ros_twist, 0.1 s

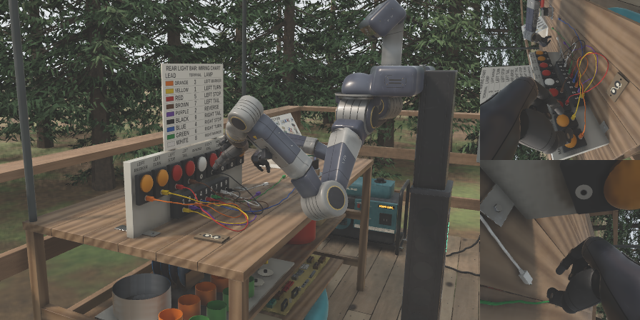R 640 -391 77, -16 -57 -81, 97 -26 -1, 12, tips 15 28 125, 15 67 125, 6 43 74, -10 40 66, -21 39 59. L 402 441 286, 71 0 -71, 0 100 0, 13, tips 15 -27 124, 15 -67 126, 6 -44 74, -10 -41 66, -21 -39 59. Base. Camera -224 1534 556, 45 -87 -20, -89 -46 0

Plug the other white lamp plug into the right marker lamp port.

right_twist: {linear: {x: 0.000, y: 0.000, z: 0.000}, angular: {x: 0.00, y: 0.00, z: 0.00}}
right_gripper: {position: 0.012}
right_thumb: {thumb_x: 0.000, thumb_y: 0.000, thumb_z: 0.000}
right_index: {index_x: 0.000, index_y: 0.000, index_z: 0.000}
right_middle: {middle_x: 0.000, middle_y: 0.000, middle_z: 0.000}
right_ring: {ring_x: 0.000, ring_y: 0.000, ring_z: 0.000}
right_little: {little_x: 0.000, little_y: 0.000, little_z: 0.000}
left_twist: {linear: {x: 0.000, y: 0.000, z: 0.000}, angular: {x: 0.00, y: 0.00, z: 0.00}}
left_gripper: {position: 0.013}
left_thumb: {thumb_x: 0.000, thumb_y: 0.000, thumb_z: 0.000}
left_index: {index_x: 0.000, index_y: 0.000, index_z: 0.000}
left_middle: {middle_x: 0.000, middle_y: 0.000, middle_z: 0.000}
left_ring: {ring_x: 0.000, ring_y: 0.000, ring_z: 0.000}
left_little: {little_x: 0.000, little_y: 0.000, little_z: 0.000}
cmd_vel: {linear: {x: 0.000, y: 0.000}, angular: {z: 0.00}}
